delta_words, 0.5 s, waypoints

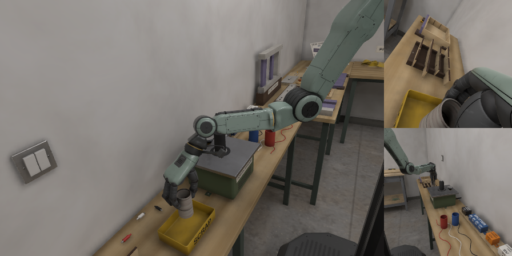R -84 584 638, -1 100 0, -82 -1 -57, 45, tips 19 24 148, 30 88 150, 8 87 150, -13 52 68. Camera 1507, -4 44 90, 100 9 0

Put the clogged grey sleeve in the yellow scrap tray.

R down 66 tipaway 0 close 15t502529493i498485497m499486496r500500500
